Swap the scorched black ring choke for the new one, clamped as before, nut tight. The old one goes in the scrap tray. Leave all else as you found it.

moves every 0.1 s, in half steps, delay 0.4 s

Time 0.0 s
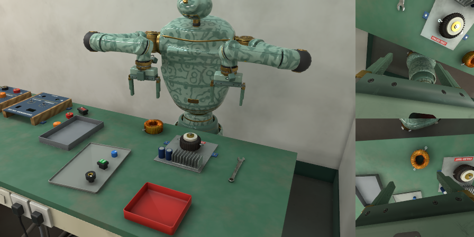C527 R466629559501600500597499474110e405576599 L554629541501600500404501526110e625584546

hold
B501502501
B505508505
R502500501 L502500501 B510517509
B513524513
B516529516
B518533518
B518533518
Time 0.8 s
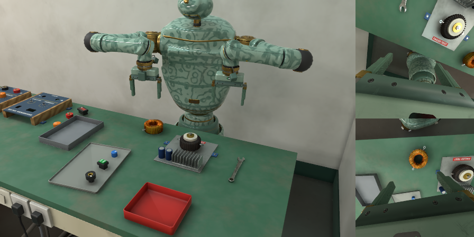C527 R468629557501600500597499475110e407576597 L556628539501600500403501525110e627583546

B518532518
B516528516
B513523512
R499498502 B509516508
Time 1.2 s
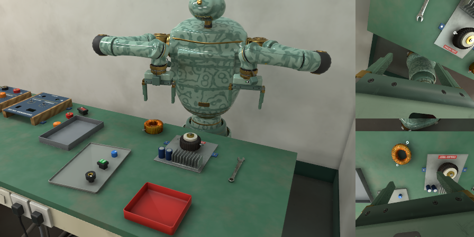C527 R485629543501600500598499480110e420576582 L574629530501600500402501521110e642583541

B504508504
hold
hold
hold
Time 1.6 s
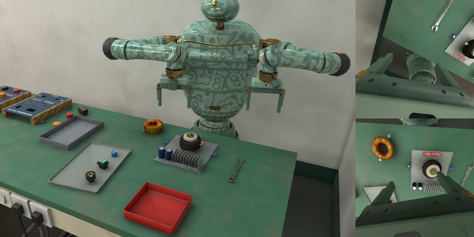C527 R500629532500600500599500484110e434576566 L589629522500600500401500516110e658584536

hold
hold
hold
hold
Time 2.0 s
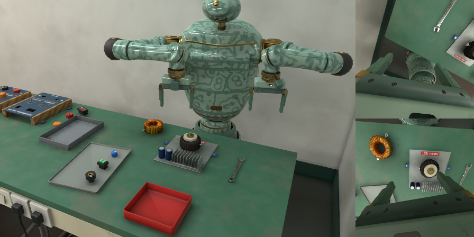C527 R501629531501600500599499485110e437576564 L590629522501600500401501516110e661584535

hold
R499498502e499502497 Le499504497
R499496502e496504498 L499496502
Re498510495 Le499510493
Re499514493 Le500514491
Re498518490 L501498503e501516489
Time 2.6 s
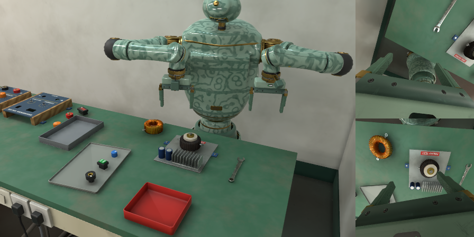C527 R501629531501600500599499485110e437576564 L590629522501600500401501516110e661584535

Re498518490 Le500518487
R501498503e499518488 Le498520486
Re499520488 Le498520486
Re499518488 Le498518486
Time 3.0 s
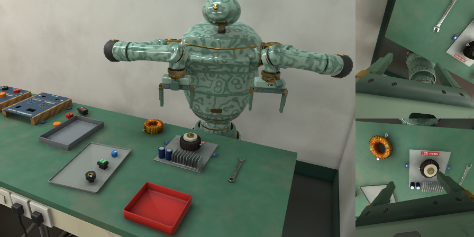C527 R501629531501600500599499485110e436579563 L590629522501600500401501516110e661587533

R499500502e499520488 Le496520485
Re499520488 Le496518485
Re500520487 Le496518485
Re500522485 L501500503e494522484
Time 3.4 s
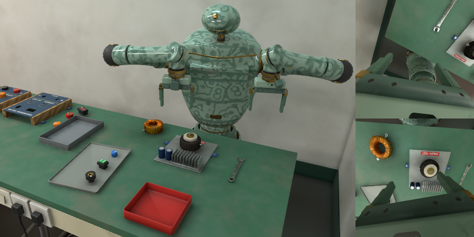C527 R501629531501600500599499485110e436583561 L590629522501600500401500516110e660590531

R500500500e501518487 Le496520485
Re501516489 Le495516487
Re501514489 L499500502e496514489
R499500502e501510494 Le497510492
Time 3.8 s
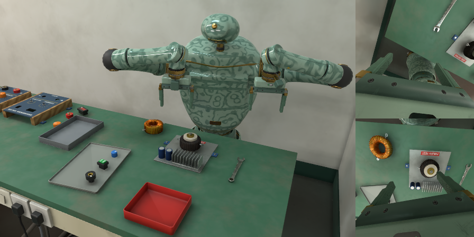C527 R501629531501600500599499485110e435587558 L590629522501600500401501516110e659594528

R501502503e502504496 L499502502
Re502504496
hold
R499500502
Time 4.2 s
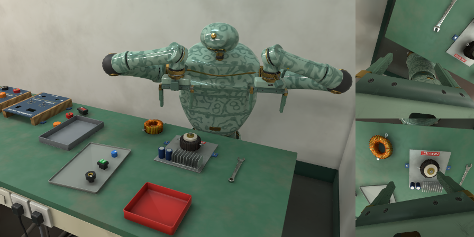C527 R501629531501600500599499485110e435591556 L590629522501600500401501516110e658598525

hold
hold
R516506490500502500495 L518506491500488500500
R533510476500504500485 L539514478500474500500
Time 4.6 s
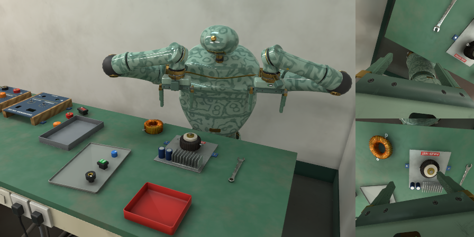C527 R501629531501600500599499485110e435592555 L590629522501600500401501516110e658599524

R552514465499506502500 L558522465500462500500
R565518455499508502489 L571528456500450500500
R571522452500510500500 L584532449499440502500
R576524447498510499489 L592536444499434502500
R576522447498510499500 L589534447500438500500
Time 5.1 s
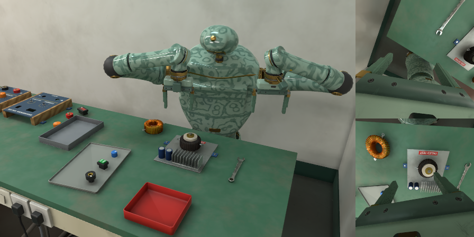C527 R504630528501600500599499483095e438592552 L594630520501600500400501506110e662601527

R576522445498510499489 L583530450499444497500
R576524445500510500500 L567524461498454499500
R578524446498510499489 L548518472498466499500
R577526448498510499500 L525508485498482499500
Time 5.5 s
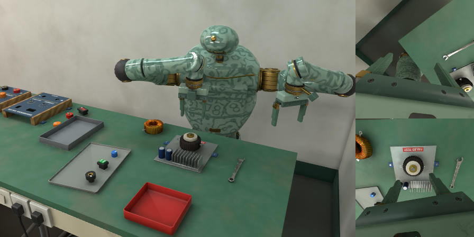C527 R520635517500600500597500476073e452593540 L612637508499600501407500463110e674607538

R576530447499510497490e583526475
R573536448499510497500e583532479 L500498500
R569540451498510499492
R563550455498508499500
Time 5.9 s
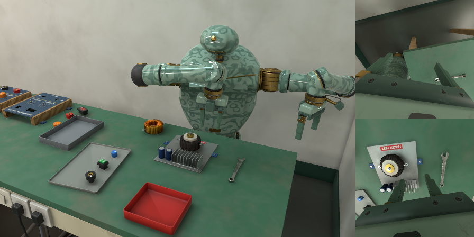C527 R536641505499600500595501469051e470594531 L626643499499600501425500433110e679611545

R555556462498506499500
R533554476498506499500
R517544488
R507526494
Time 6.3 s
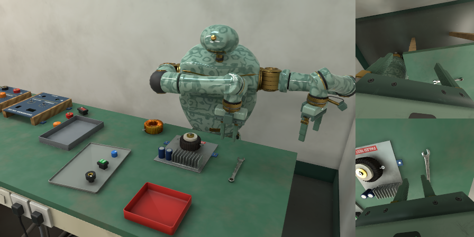C527 R552648494499600501592501461033e489600527 L627643498500600500427500431110e679610545

R503508499
hold
hold
hold
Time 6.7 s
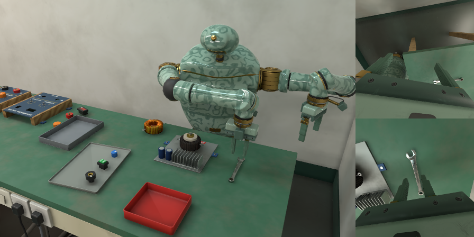C527 R560660488499600501591501458033e499607526 L627643498500600500427500432110e679610545

hold
R499496502 L499498502
hold
R499498502
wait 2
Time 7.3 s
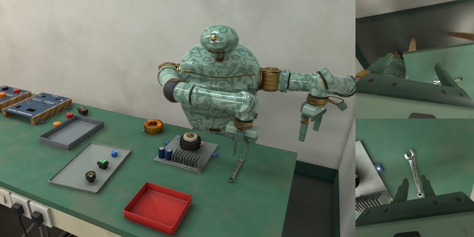C527 R560661487500600500591501458033e499607526 L627643498500600500427500432110e679610545

R500514500
R501532498498500499500
R499542497
R498544499
R500538500
R500528500
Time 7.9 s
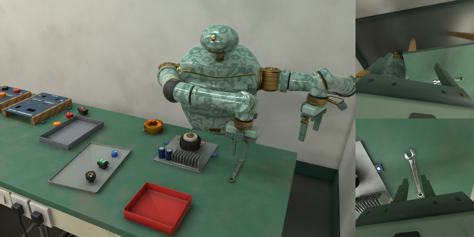C527 R560662487500600500591501458033e499608526 L627643499500600500427500432110e679610545

R499518502
R499514502
R500508500
hold
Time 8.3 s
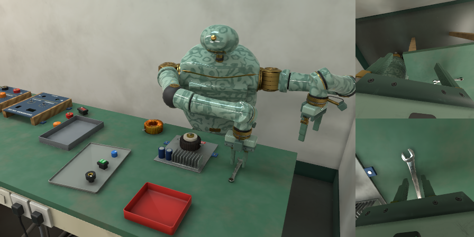C527 R560673487500600500591500458033e499614525 L627643498500600500427500432110e679610545

R500506500500500500467
hold
hold
hold
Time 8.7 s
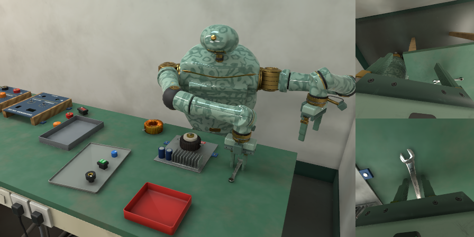C527 R560674487500600499591500458033e499615525 L627643499500600500427500432110e679610545

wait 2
R501482503
R501456503500502500500e498480499
R497422505500508500500e497460501
R492402512500520500500e494444504
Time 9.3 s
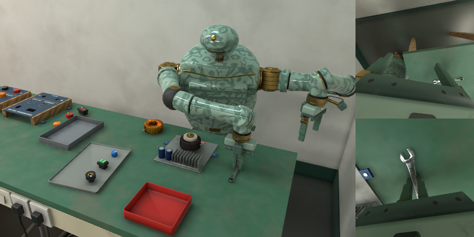C527 R560674487500600500591500458013e499615525 L627643499500600500427500432110e679610545

R485402522500546500500e482446505
R479420535500572500500e471460504
R475454539502586501500e464486501
R474484541502594501500e463508498
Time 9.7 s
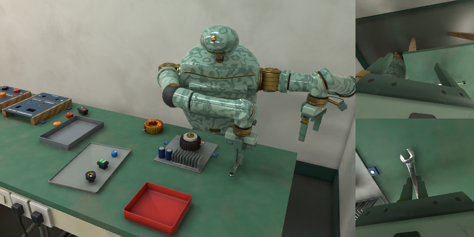C527 R560666487500600500590500455013e498611525 L627644498500600500427500432110e679611545

R472500540500596500500e460524497
R472500540500592500500
R474500541500594500500
R474502541500594500500
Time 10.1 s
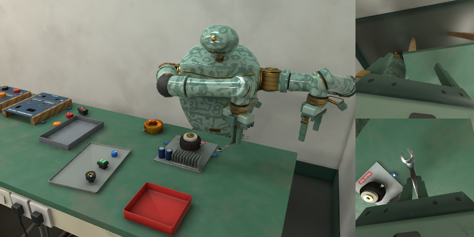C527 R556649494500600499558499419013e492602526 L627643499500600500427500432110e679610545

R472502540502594501500
R472500540502596501500
R474500541500596500500
R474502541499594502500e473512505
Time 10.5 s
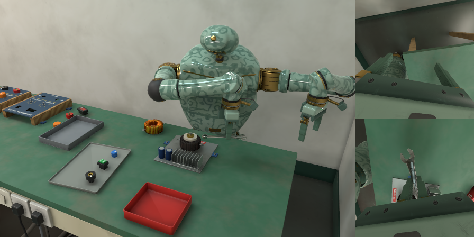C527 R551649502501600499490499401013e483608526 L627643498500600500427500432110e679611545

R474502541501592503500e473506505
R474500541500594500500e473508505
R475502539500594500500e472506507
R473502538500594500500e474502508
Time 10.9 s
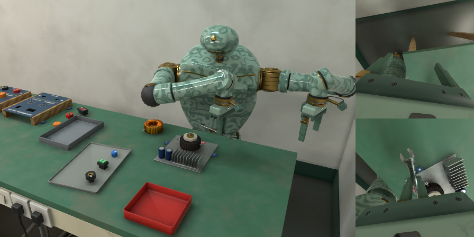C527 R545649511501600499426500433013e477613526 L627643498500600500427500432110e679611545

R475500539500590500500e474506508
R477500536500582500500e477504507
R482500529502566501500e484504506
R488500521502548501500
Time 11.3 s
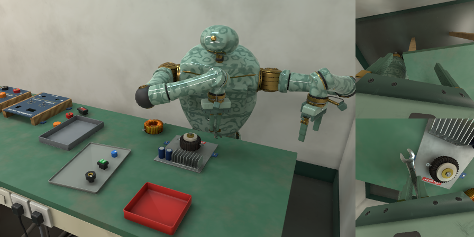C527 R539650520500600499400500497013e471615528 L627643498500600500427500432110e679611545

R492500512500526500500
hold
hold
hold
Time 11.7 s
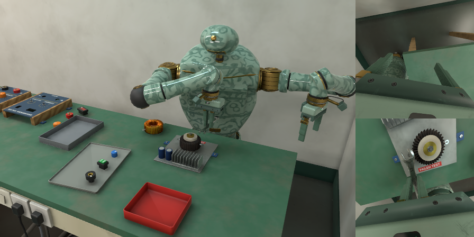C527 R534650528500600500419500559013e465617529 L627643498500600500427500432110e679610545

R491494515
R479494530e480492506
R471506537502500501500e471496511
R472520536
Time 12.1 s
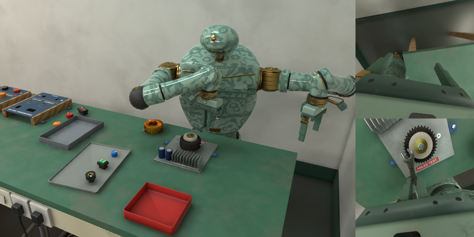C527 R534650529500600500423500564013e465617530 L627643498500600500427500432110e679610545

R483528523
R494530508
R501520503
hold
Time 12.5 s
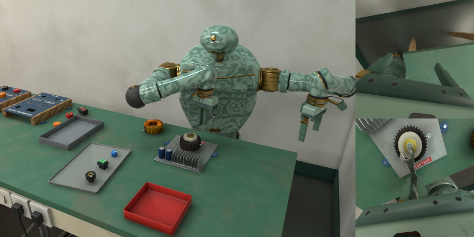C527 R529651535500600500423500564013e461617531 L627643498500600500427500432110e679611545

hold
R499498502
R498498499
R498498495
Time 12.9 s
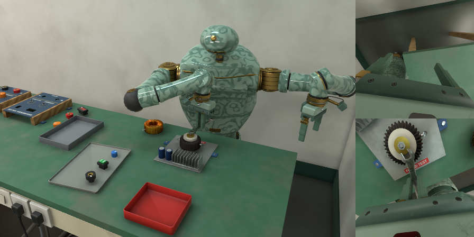C527 R528656537500600501423499564013e459621532 L627643498500600500427500432110e679611545

R495498491498500499500
R493498488
R493498488
R495500487
R494500489
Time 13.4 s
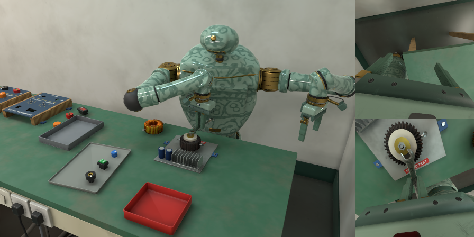C527 R528656536500600501423499564013e458621532 L627643498500600500427500432110e679610545

R496498494
hold
hold
R493498506500484500500
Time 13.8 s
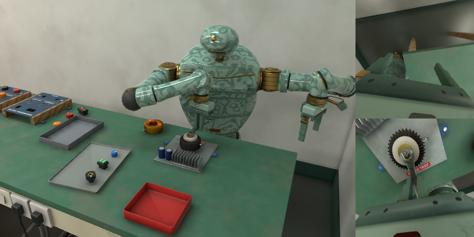C527 R526656533500600500423500564013e457620533 L627643498500600500427500432110e679610545

R485498508500468500500
R480498510499462502500
R477498511499460502500
R478498510501460503500
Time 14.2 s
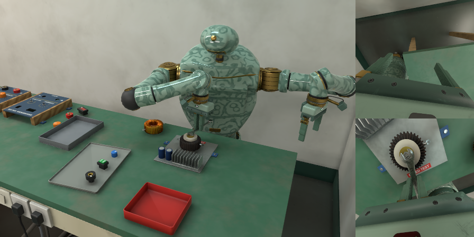C527 R526656533500600500423500564013e456620534 L627643499500600500427500432110e679610545

R476500509501460503500
R475500506499460502500
R476498504499460502500
R479498501499462502500
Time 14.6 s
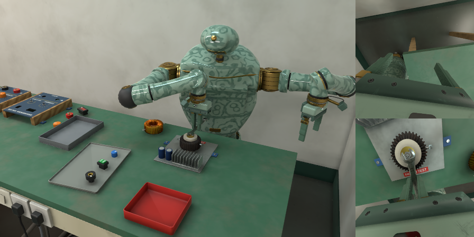C527 R523656534501600499410501543013e452618536 L627643499500600500427500432110e679610545

R480498500499464502500
R478498499500464500500
R479498497500462500500
R480498495499464502500
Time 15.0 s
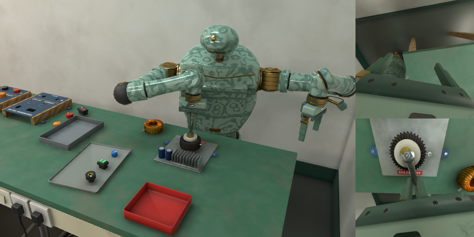C527 R517656536500600500401500511013e446615540 L627643499500600500427500432110e679611545

R480498495499464502500
R481500493500464500500
R482498492500464500500
R483498490499464502500
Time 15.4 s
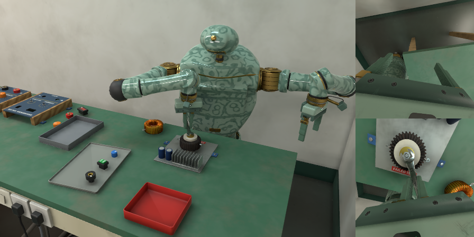C527 R513656536501600500401501486013e442613543 L627643499500600500427500432110e679610545

R483498490499464502500
R485498489500464500500
R487498490498466499500
R493498492498478499500
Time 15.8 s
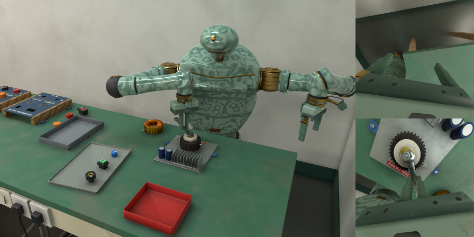C527 R509656534501600500409501459013e438611546 L627643499500600500427500432110e679611545

hold
hold
hold
R502498501500504500500 L478500505500504500496
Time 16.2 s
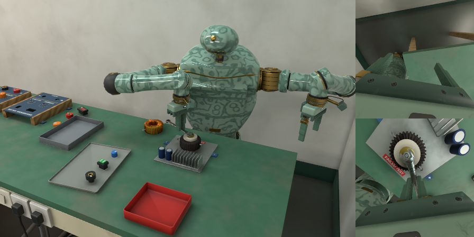C527 R505656532500600500424500435013e436609549 L627643498500600500427500432110e679611545

R501498503500506500500 L454502509500510500488
R491498509 L431502514500516500500
R477496516 L415502517500518500492
R474482514 L403502519500520500500
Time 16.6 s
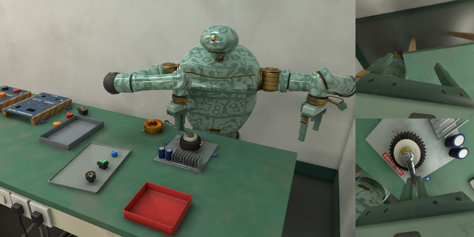C527 R505656531500600500426500433013e436609549 L627643499500600500427500432110e679610545

R473466505 L398504519500522500491
R453462496 L398506521502522501500
R425464489 L398504521501522503492
R409474486 L398504521499522502500
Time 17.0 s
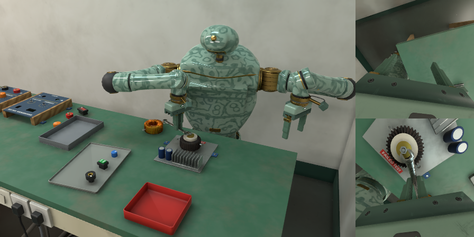C527 R502656533500600500424500434013e433609552 L610644502500600500419500441090e673610537

R404480484500498500500 L398504521499522502492e412506443
R400486482 L398504519500522500500e409506449
R400490482 L398504519500522500491e406502456
R402492483499498502500 L400504520501522503500
